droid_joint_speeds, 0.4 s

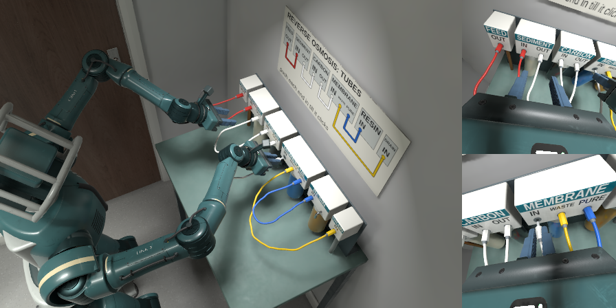R joints 103 11 -110 65 -121 52 73, 720 -51 212, 79 1 -61, 0 -100 -1, 12. L joints 118 32 -117 97 -124 55 82, 644 146 261, 82 1 -57, 1 -100 0, 44. Torso joints 398. Base. Camera 245 -683 1339, 26 52 -82, 90 -44 0

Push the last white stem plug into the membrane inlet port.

[-0.05, -0.08, 0.02, -0.23, 0.07, -0.06, -0.15, 1.00, 0.00, 0.00, 0.00, -0.01, 0.00, 0.00, 0.00, 0.60, 0.000, 0.000, 0.000, 0.000]
